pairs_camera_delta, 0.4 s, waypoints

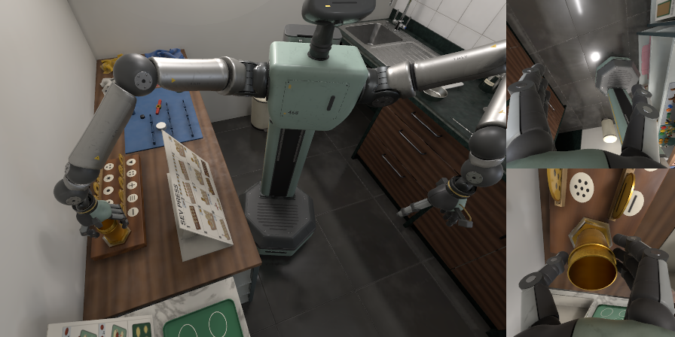R -498 203 849, -3 61 79, 80 -46 39, 69, tips 0 -44 145, 23 41 147, 0 42 147, -23 42 147. L 550 149 788, -4 61 79, -100 -6 -1, 126, tips 0 76 145, 23 -74 147, 0 -74 147, -23 -74 147. Base. Camera 1706, 4 -61 -79

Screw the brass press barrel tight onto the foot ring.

R: position x=-1 y=-1 z=+0 rotation rx=+0.0 ry=+1.3 rz=+1.6 grip=-11 thumb thumb_x=+0 thumb_y=+7 thumb_z=+0 index index_x=+0 index_y=-7 index_z=+0 middle middle_x=+0 middle_y=-7 middle_z=+0 ring ring_x=+0 ring_y=-7 ring_z=+0 | L: position x=+0 y=+0 z=+0 rotation rx=-0.1 ry=+0.0 rz=+0.0 | base forward=+0 left=+1 turn_left=+0.0
